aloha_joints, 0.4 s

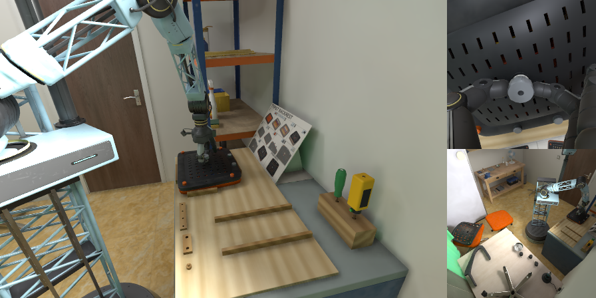R joints -67 56 27 103 -44 31 3, 83 664 81, -1 2 -100, -50 87 3, 31, tips 0 -29 157, 30 108 170, 0 25 160, -30 100 174. Torso joints 689. Base. Camera 798 -8 588, -60 68 -43, 77 64 -5
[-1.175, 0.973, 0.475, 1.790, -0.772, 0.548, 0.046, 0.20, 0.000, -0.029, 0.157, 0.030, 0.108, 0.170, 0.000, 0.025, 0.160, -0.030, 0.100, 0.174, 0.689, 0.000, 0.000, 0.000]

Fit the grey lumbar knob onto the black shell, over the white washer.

[-1.343, 0.927, 0.265, 1.783, -0.493, 0.475, 0.718, 0.11, 0.000, -0.022, 0.154, 0.030, 0.109, 0.170, 0.000, 0.014, 0.156, -0.030, 0.100, 0.175, 0.689, 0.000, 0.000, 0.000]
